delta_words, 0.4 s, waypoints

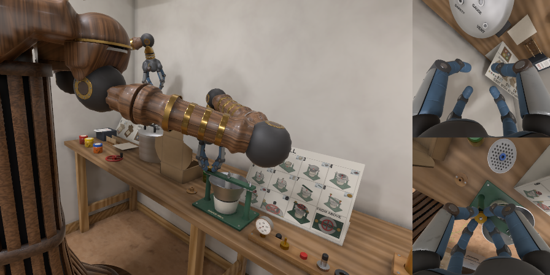R 45 357 917, 0 100 0, 63 0 -78, 26, tips 0 -22 177, 21 -1 177, 0 23 178, -24 -1 178. L -329 76 1565, 13 94 31, -64 32 -70, 69, tips 0 45 179, 45 0 179, 0 -44 179, -44 0 178. Base. Camera 1304, 2 25 97, 100 -8 0

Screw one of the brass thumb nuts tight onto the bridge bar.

R left 1 ccw 20 open 8t500495500i505500500m500505500r495500500 L right 0 cw 1 close 1t500500500i500500500m500500500r500500500 B500500500
